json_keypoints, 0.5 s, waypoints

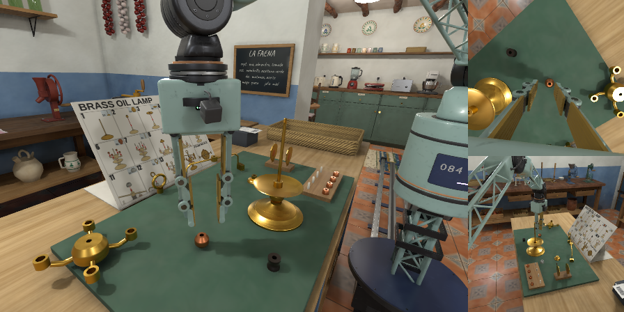R 892 -505 101, -2 2 -100, 70 -71 -3, 44. Camera 1180 -260 355, -79 -50 -35, -55 84 3
{"arm": {"points": [894.7, -507.6, 220.9, 870.0, -481.9, 102.0, 914.4, -527.4, 99.9]}}

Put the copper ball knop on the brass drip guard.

{"arm": {"points": [898.7, -511.3, 162.8, 876.1, -488.4, 42.9, 920.6, -533.8, 42.7]}}
